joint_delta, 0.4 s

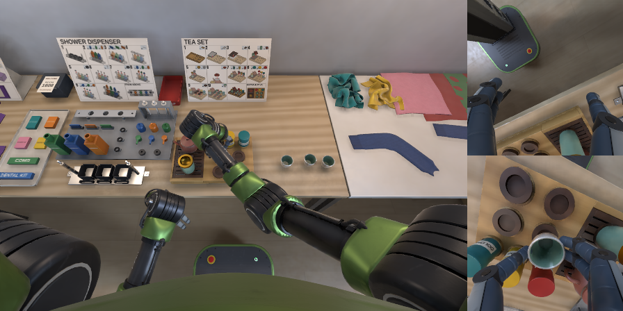R joints -39 27 69 -40 -101 -85, 541 63 906, 0 0 -100, -47 88 0, 42, tips 0 -29 144, 12 30 146, -12 31 147. L joints -17 -34 134 -37 -87 -111, 282 230 917, 0 0 -100, 58 82 -1, 126, tips 0 75 145, 12 -74 146, -12 -74 146. Torso joints 707. Base. Head 0 62. Camera 97 2 1694, 47 0 -88, 0 -100 0

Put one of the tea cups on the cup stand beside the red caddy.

R501500457505534527485t500522492i500481495m500480495 Lt500501500i500500500m500500500 B500500500 E500500
